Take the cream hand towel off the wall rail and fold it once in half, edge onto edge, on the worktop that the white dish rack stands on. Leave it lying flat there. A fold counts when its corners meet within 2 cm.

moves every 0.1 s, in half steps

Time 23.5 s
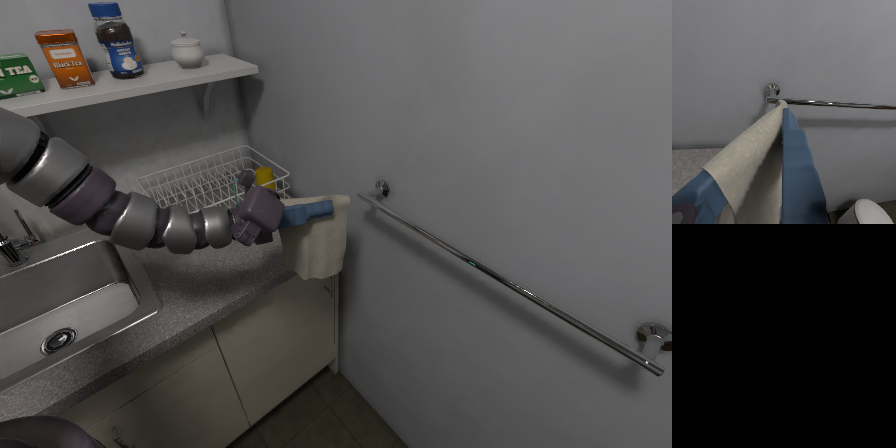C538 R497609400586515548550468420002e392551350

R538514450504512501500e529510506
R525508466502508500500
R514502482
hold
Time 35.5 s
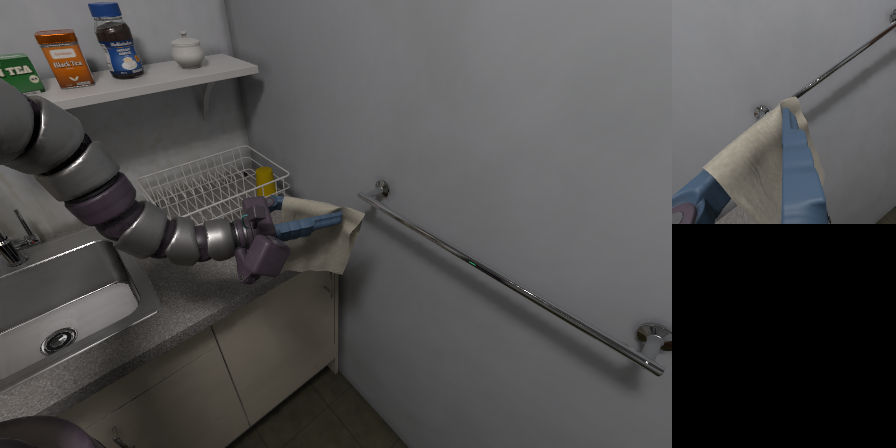C538 R501609393591506542538534414002e403552354

R499542506476492479500e501568527
R497544507476492479500
R494546509474490477500
R489548514474488479500
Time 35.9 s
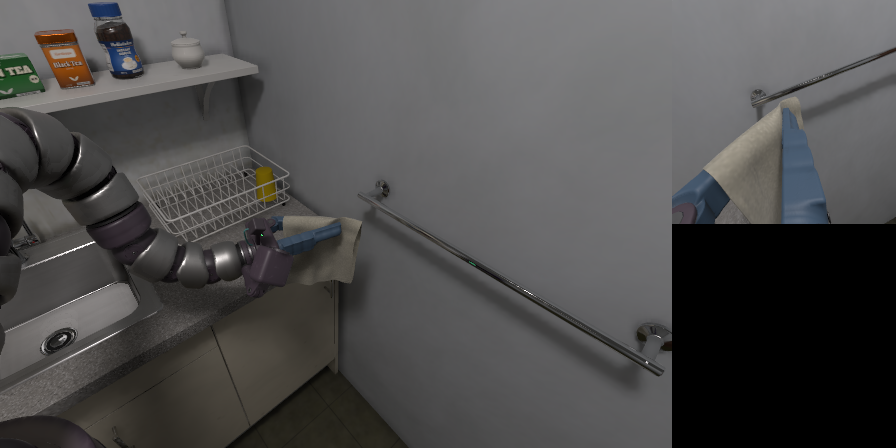C538 R500619395588500547546511412002e402567359

R479564526476484485500
R468576541481480494500
R458582549480478498500
R455576552478478498500
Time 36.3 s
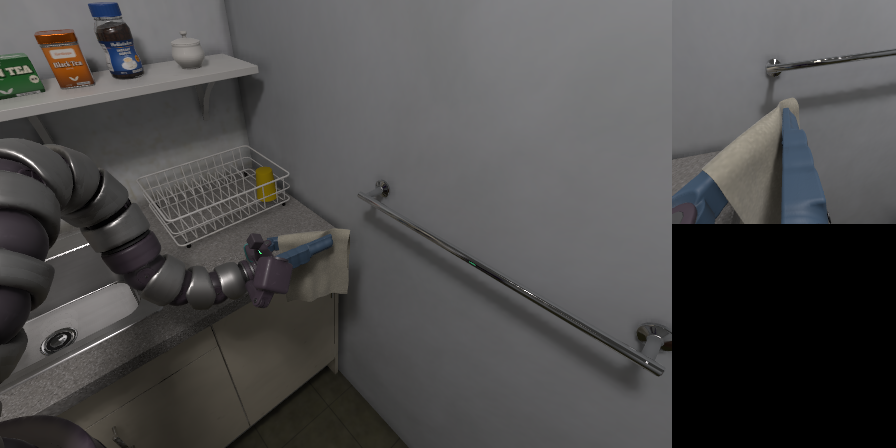C538 R494636404582501558558494418002e400583362

R453564554476478497500
R453544556474476495500e494514497
R448532559473474493500e495502495
R446526559473474491500e491496494
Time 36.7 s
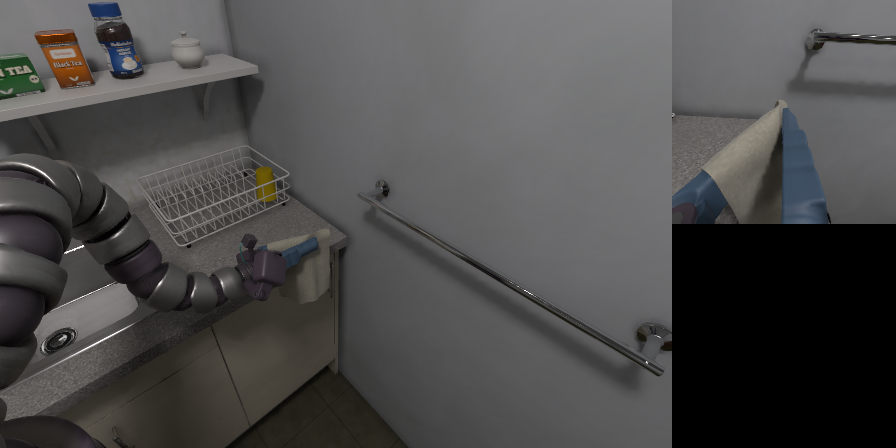C538 R483648416572509569569476432002e397589362

R446524559473476491500
R448522557473476491500
R448518557475476491500
R449518555475478493500
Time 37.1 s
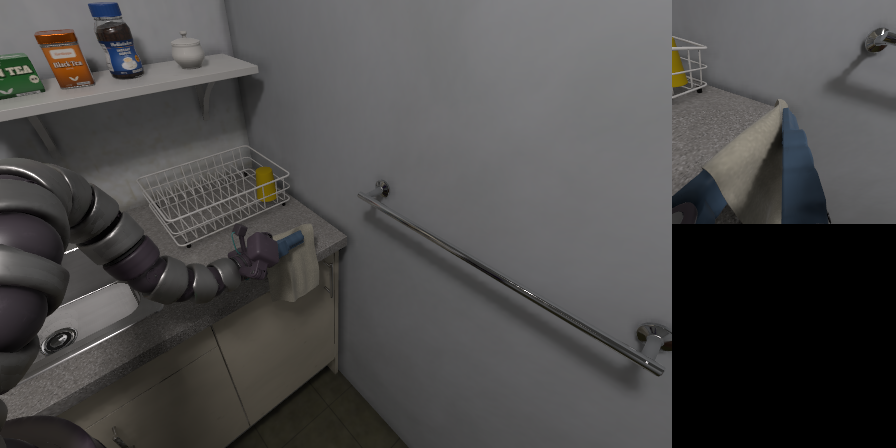C538 R471654429560518578576459450002e395588360

R449514555477482492500
R448514557480486490500
R449514555481490490500e500484520
R446512557482490488500
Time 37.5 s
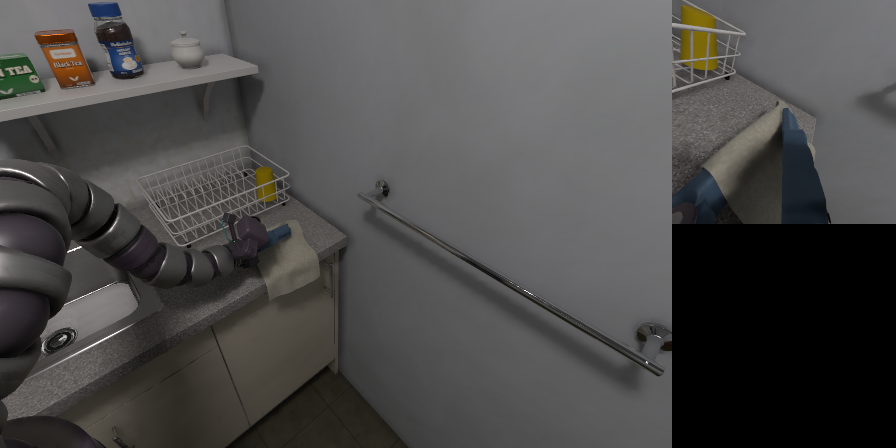C538 R460658442555526580577446465002e393585362

R447510555482490488500
R449510555481490490500
R449512553481490490500
R451510554483490491500
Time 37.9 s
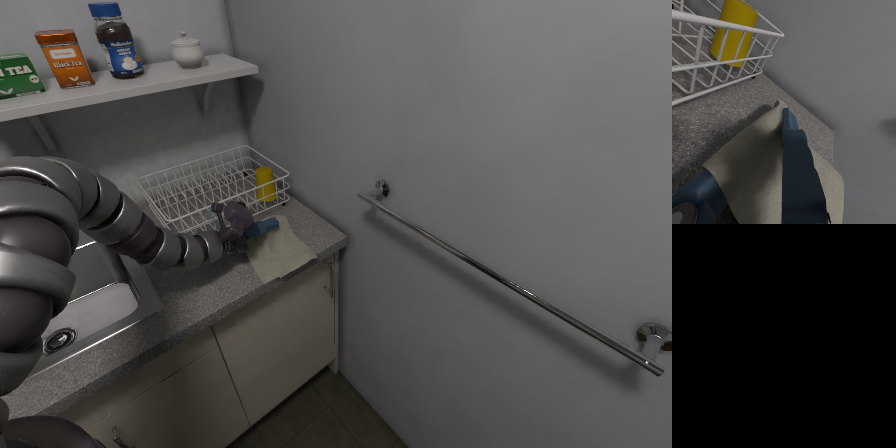C538 R449661454553531579572435477002e392583368

R462508540487492493500
R475504526493494497500
R488500512496496497500
hold
